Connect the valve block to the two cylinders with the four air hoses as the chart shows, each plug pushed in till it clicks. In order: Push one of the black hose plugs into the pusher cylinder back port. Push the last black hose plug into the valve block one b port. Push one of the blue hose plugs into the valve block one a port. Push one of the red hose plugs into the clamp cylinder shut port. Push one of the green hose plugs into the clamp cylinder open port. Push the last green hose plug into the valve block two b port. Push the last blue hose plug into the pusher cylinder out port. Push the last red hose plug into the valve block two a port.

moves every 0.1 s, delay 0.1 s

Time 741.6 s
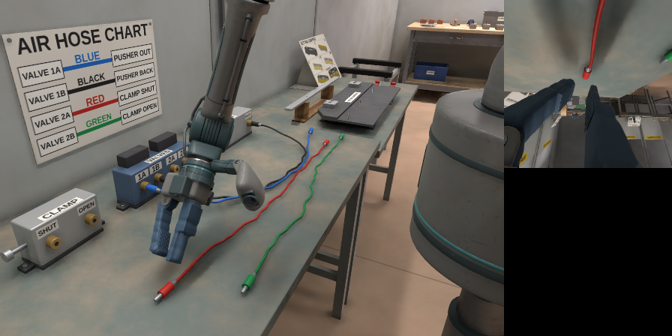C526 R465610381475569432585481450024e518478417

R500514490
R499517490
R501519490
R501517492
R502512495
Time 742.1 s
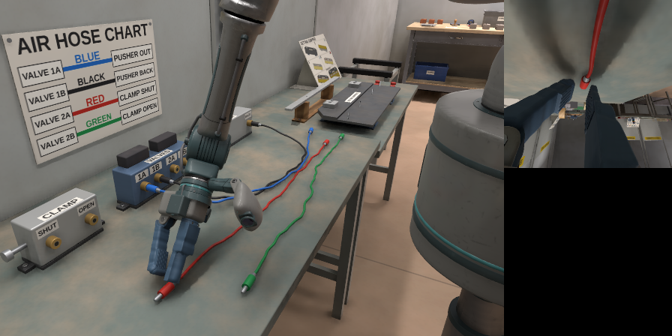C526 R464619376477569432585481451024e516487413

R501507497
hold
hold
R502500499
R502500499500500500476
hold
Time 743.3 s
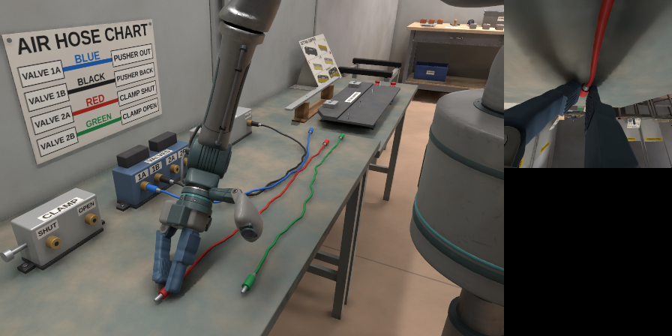C526 R464621375476569432585481451013e516488413

R499482500500508501500
R496477501501513502500
R493475501501517502500
R489475502502519502500
R485477503502520502500
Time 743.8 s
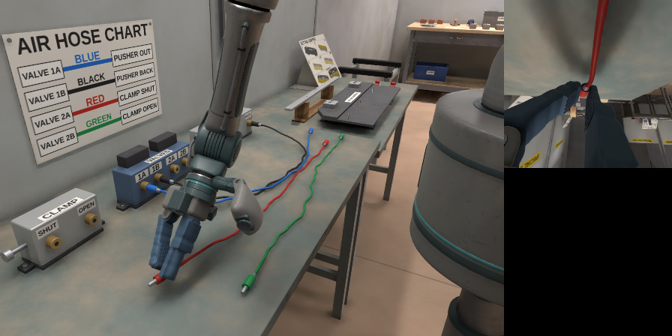C526 R461611375462569439574483435013e518476410

R480481504502520502500
R477485504502520502500
R475489505502520502500
R475491505502520502500
R474495505502520501500
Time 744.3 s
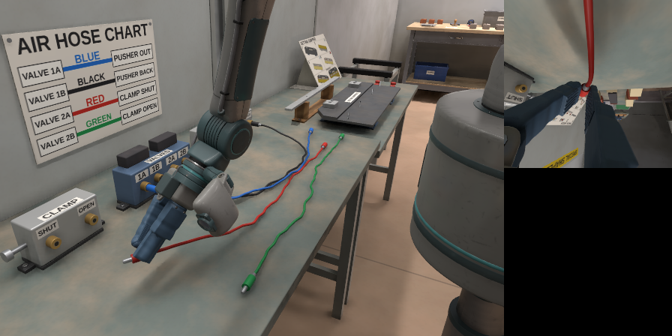C526 R450604378442570459547488413013e519469402

R474498505503520501500
R473501506503520501500
R474502507503520501500
R475504507503520501500
R476506507504521501500
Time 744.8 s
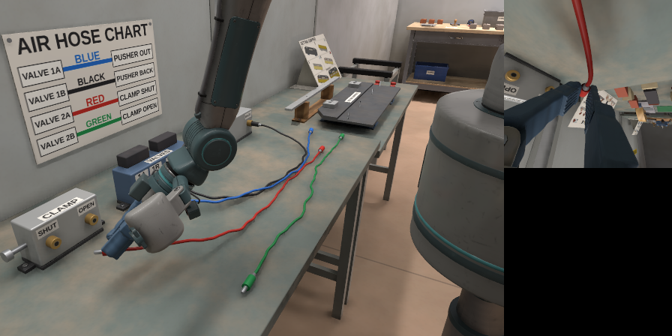C526 R436604381431571484515491401013e518472392

R477508508504521501500
R478509509503520501500
R479508510503520500500
R480507511503520500500
R484506510503519500500
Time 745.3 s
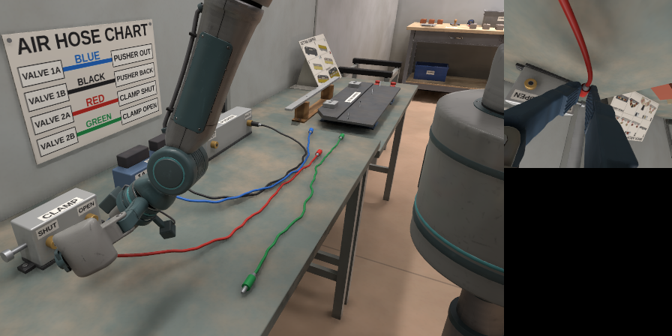C526 R424609386430571512479496402013e516482383

R488505509503518500500
R491502507502514500500
R495500504502510500500
R499499503
hold
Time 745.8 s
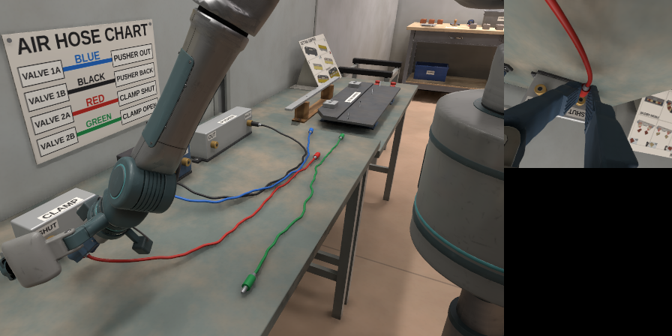C526 R418612389436571531456500410013e516490378

hold
hold
hold
R498497500
R495497499
R493496500499500499500
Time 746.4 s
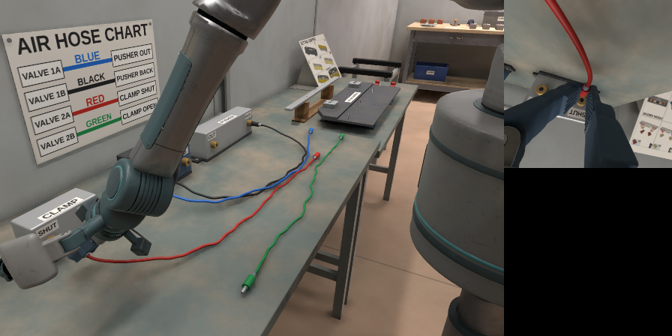C526 R418611389436570532455500410013e516490379

R492496501
R493497502499500499500
R494498503
R495498503
R496498503
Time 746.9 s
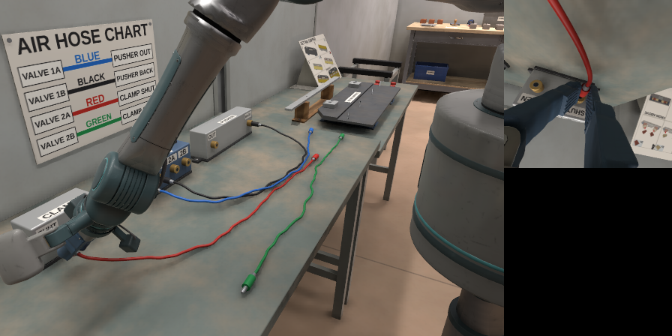C526 R413611390437572531455500410013e515493380

R496498503
R495497503
R493498504
R491498505
R489498506
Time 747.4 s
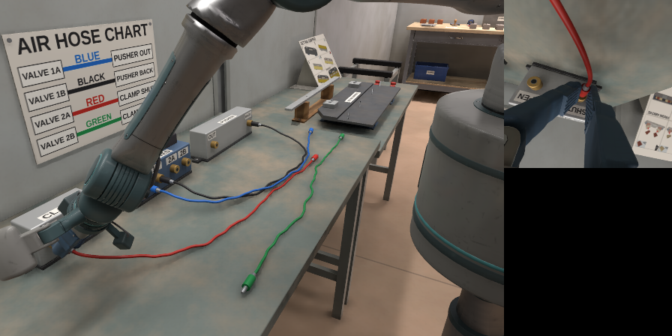C526 R410611392438572531455500411013e515495381

R488497506
R485497508
R484497509
R485497508
R486497507
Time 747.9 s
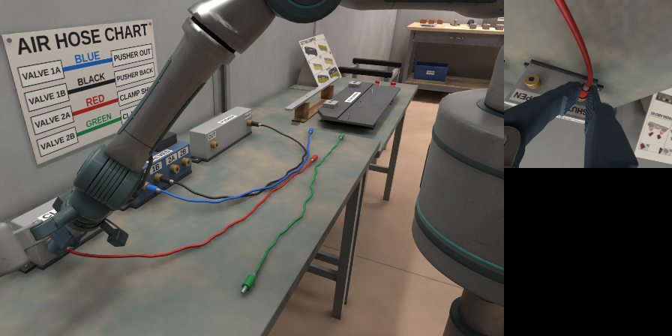C526 R409611393439573531455500411013e515498382

R491497504
R496497502
R500497500
R503497499
R503497499
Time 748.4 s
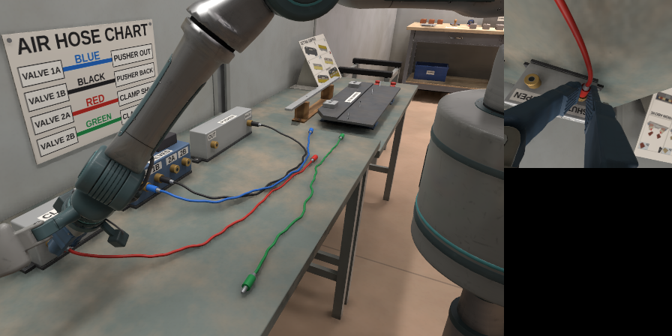C526 R409611393438572531455500411013e515496382

hold
hold
hold
R502497500500500500511
R501497500
hold
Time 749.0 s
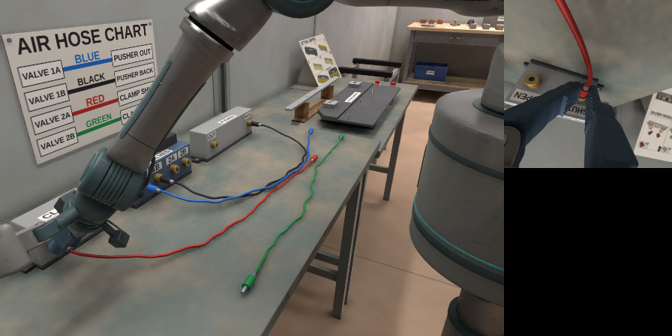C526 R409611393438572531455500411013e515496382

R502497499
R505495498
R509490497
R514482495500496501500
R520478493500492501500
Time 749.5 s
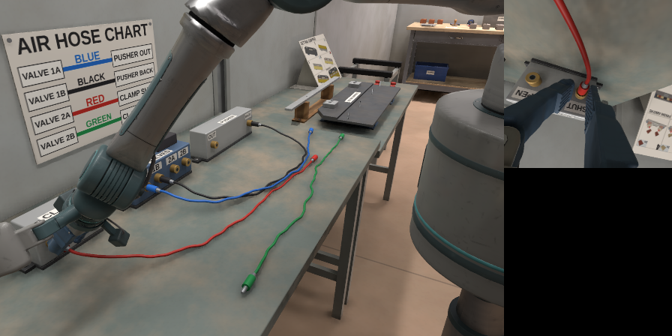C526 R410609392438572531456500410024e515491381

R526476493499488501500
R530479494498485500500
R533484496498484500500
R535488498498483500500
R537491498498483500500
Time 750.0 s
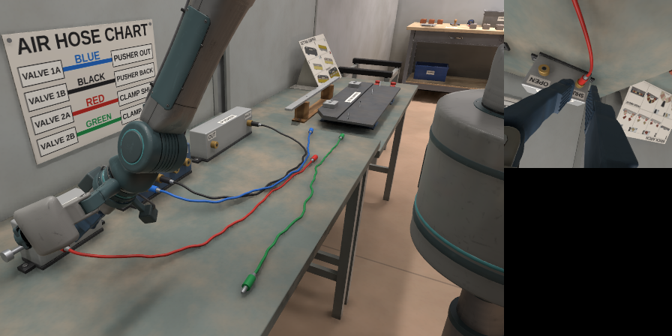C526 R423599388431571514478497402024e519471386

R539492499497482500500
R541494499497481500500
R542495501497480499500
R542497502498480499500
R542498502498480499500
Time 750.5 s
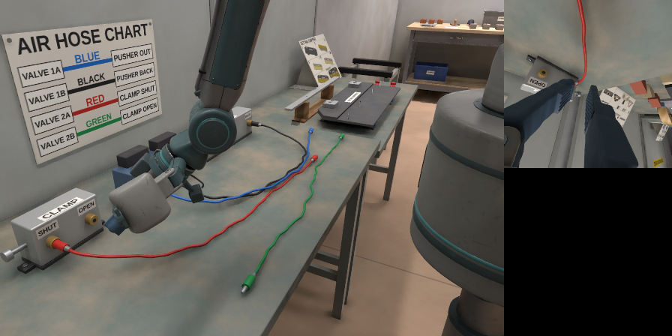C526 R443596388431571488511493401024e522461397

R542499502497480499500
R542499503497480499500
R543500504497480499500
R543502503497480499500
R543504503498481499500
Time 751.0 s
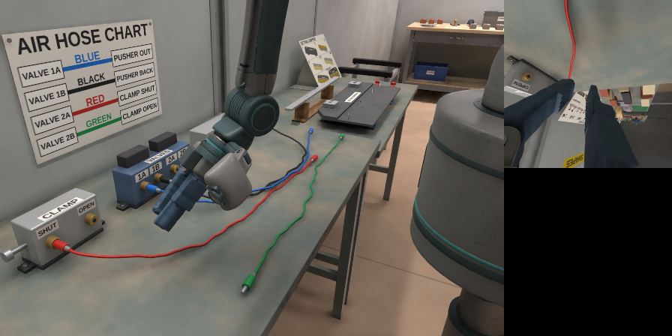C526 R464596389441571462544489411024e525458411

R543505502498480499500
R543507501498480498500
R542509501498480498500
R541513500498480498500
R539515497498480498500
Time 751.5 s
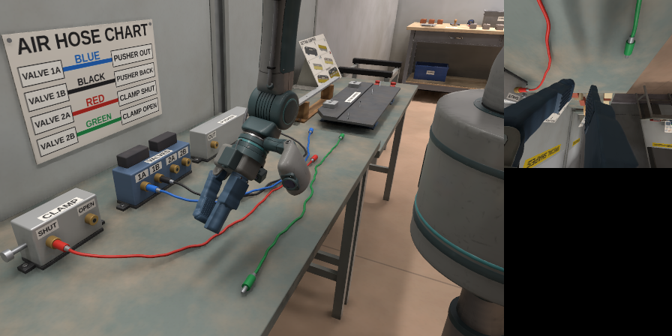C526 R485600389459571443571485431024e526461423

R535517495499481498500
R530517494499482498500
R523515494499484498500
R516511495499488499500
R508505497500493500500
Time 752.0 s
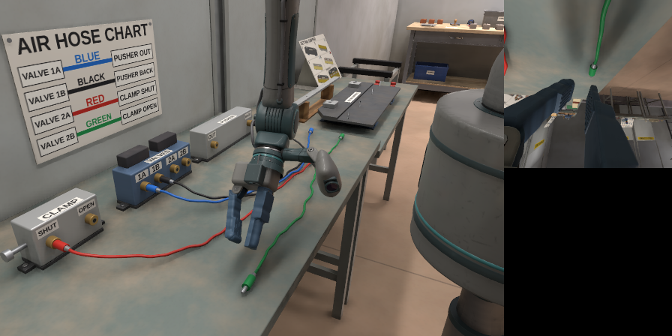C526 R500608387481570431588481456024e524470427

R505502499
hold
R501499500
hold
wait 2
R501503496
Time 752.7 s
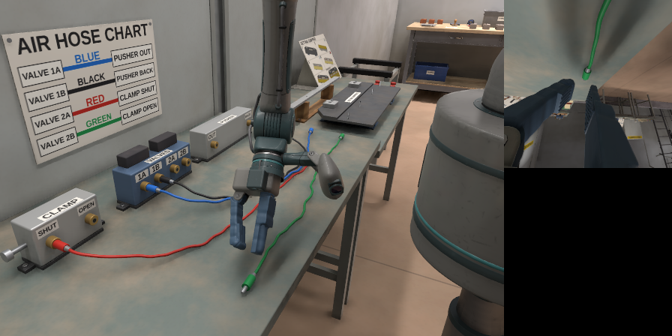C526 R501610386483570431590481460024e524470427

R501508493500499500500
R501514489
R500517489
R502519490
R502517492
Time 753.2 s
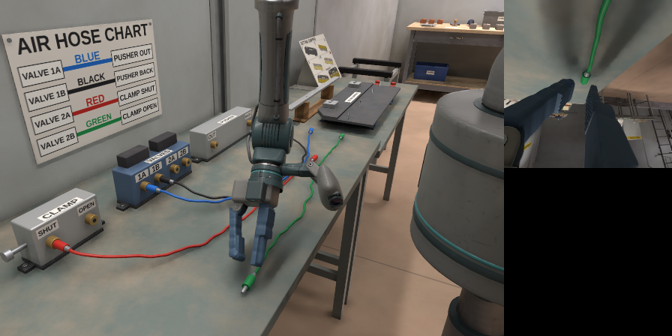C526 R501616382484570431590481461024e521478424

R503513494
R502508496
R501503499
hold
hold
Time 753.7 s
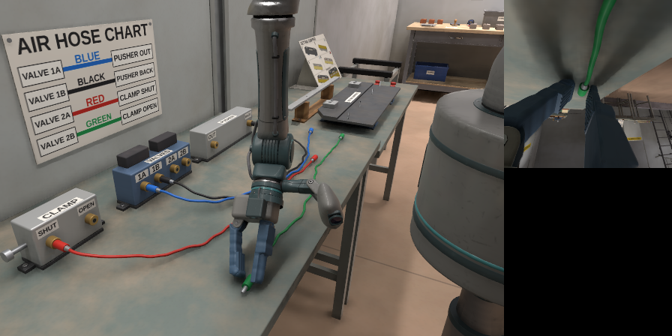C526 R501621380484570431590481460024e519482423

R502500500500500500476
hold
hold
hold
R501498499
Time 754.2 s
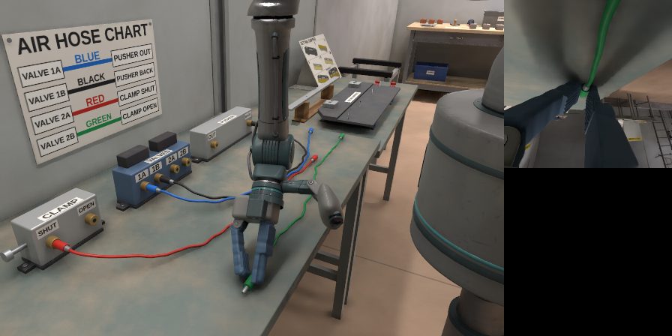C526 R501621380484570431590481460013e519482423

R501495499
R501490500500501500500
R499483501500504500500
R495478502500508501500
R488474504501513501500
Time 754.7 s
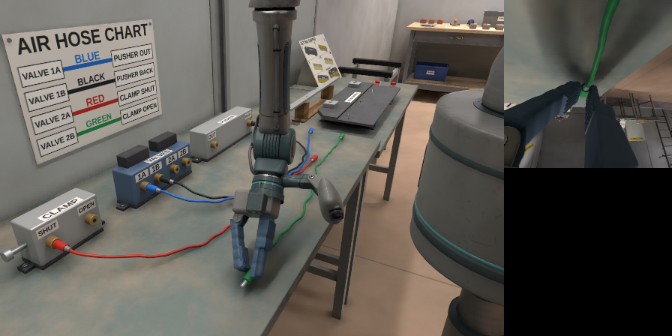C526 R500616380480570432588481455013e521476423

R482473506501516502500
R475476508501518502500
R471481509501519502500
R468486510501520502500
R467489511502520503500
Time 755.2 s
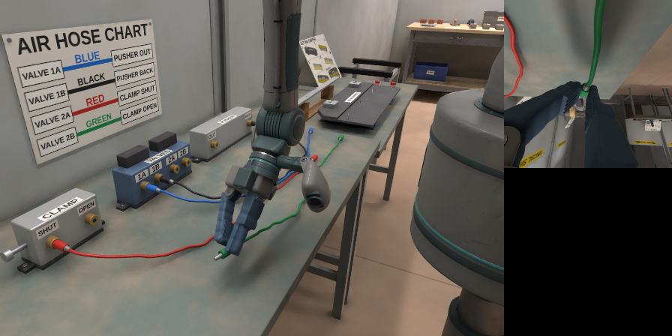C526 R487606385459571443570484430013e523466419

R466492512502520503500
R466493512502520502500
R466495512502520502500
R466497512503520502500
R466499513503520501500
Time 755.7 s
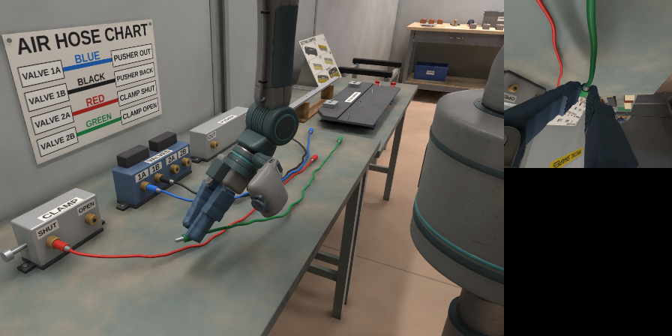C526 R469603391440571463542489410013e522464412

R466500513503520501500
R466501513503519501500
R467502513503519501500
R467503513503520501500
R468505513503520501500
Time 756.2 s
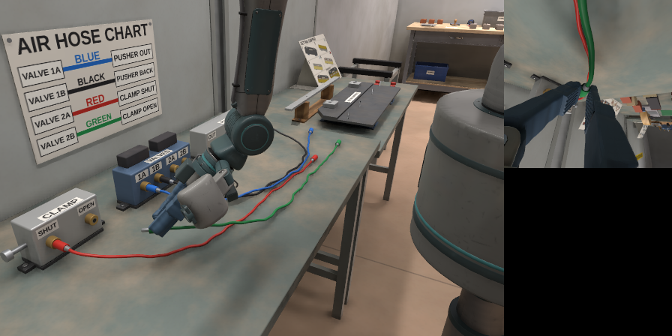C526 R451605398431572488510493401013e520467404

R469507514503520500500
R469508514503520500500
R471508514503520500500
R474508513503520500500
R478507513503519500500
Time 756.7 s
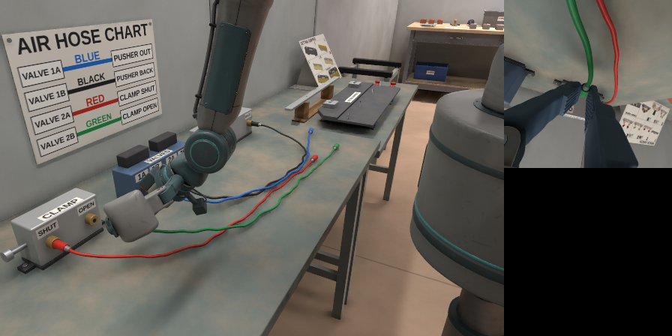C526 R436609405432572515475497403013e517475395

R482505511503517500500
R488503508502513500500
R493501505501509500500
R497500503501505500500
R500499501
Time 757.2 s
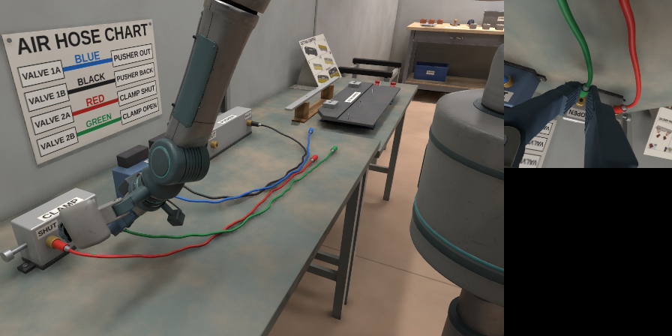C526 R429611409438572531455500410013e516482391

hold
hold
hold
R499498500
R496497500
R492497501
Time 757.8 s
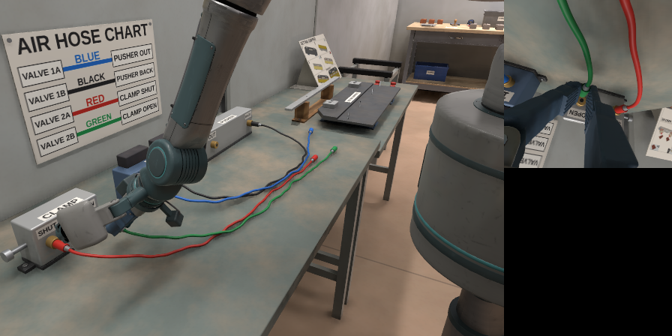C526 R429611409438572531455500411013e516482391

R491497501500499500500
R492498502
R494497502
R495497503
R495497503
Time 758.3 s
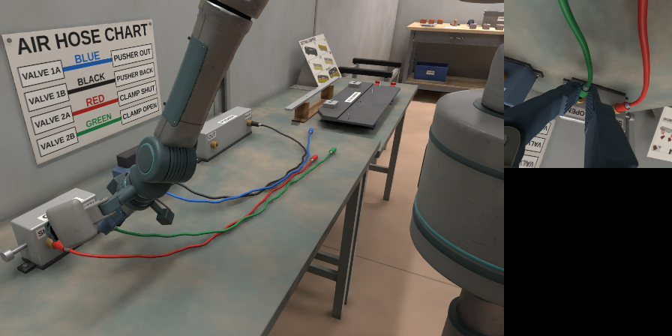C526 R424611410438572531456500410013e515484392

R495498504
R495499504
R494499504
R492498505
R489498506
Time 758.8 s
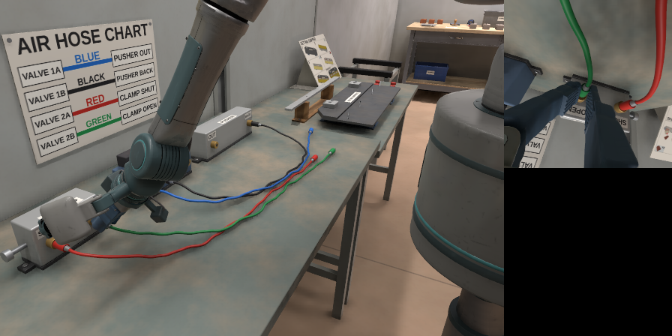C526 R421611412438572531456500410013e515486393

R488498507
R485497508
R483497509
R486496508
hold
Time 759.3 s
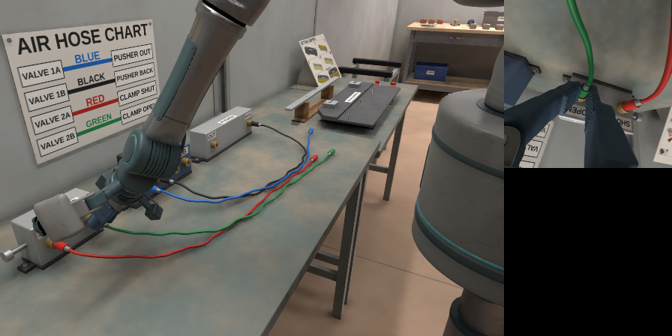C526 R419611413440574530456501410013e515488394

R492496505
R497497502
R501497500
R503497499
R504497499
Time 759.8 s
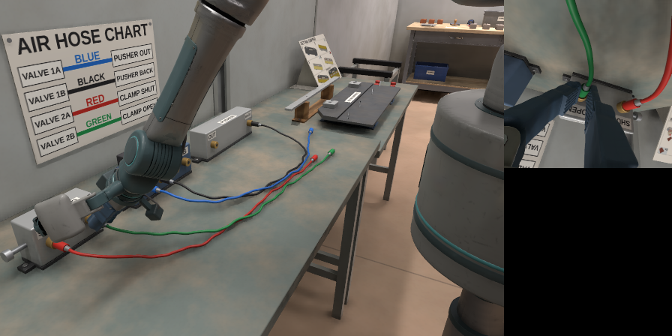C526 R419611413438572530456500410013e515487394

hold
hold
R503497500500500500511
R502497500
hold
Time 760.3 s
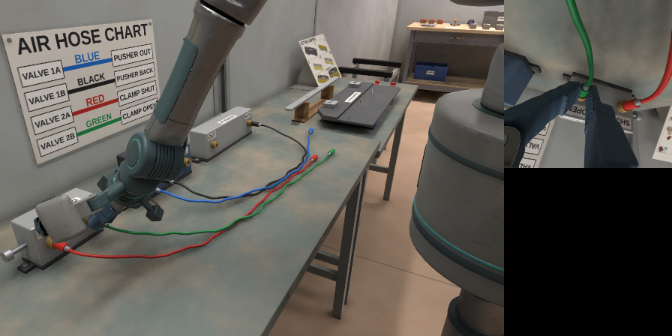C526 R419611413438572530456500410018e515486394

hold
R506493499
R512487498500501500500
R522479502500503500500
R533475509499506500500
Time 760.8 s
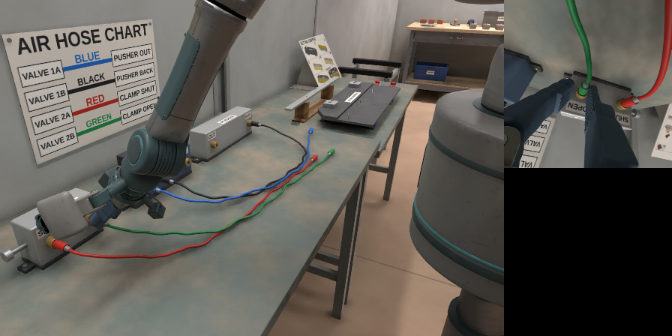C526 R422608412438572531456500410024e516481393

R541475518499510501500
R547480526499513501500
R549487532499515501500
R548489535499516501500
R548492537499516500500
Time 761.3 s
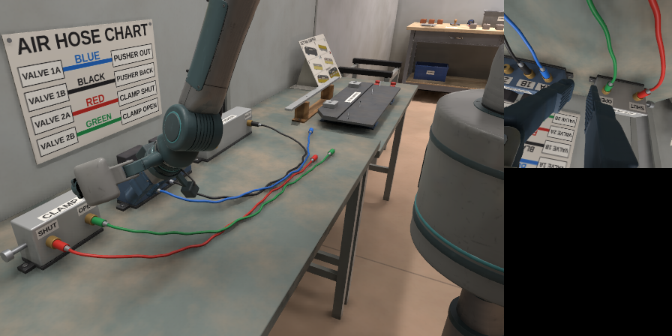C526 R443599423443572540440497420024e521465397

R548494537500516500500
R548496538500516501500
R547496538500516501500
R547496540499516501500
R547497540500516501500
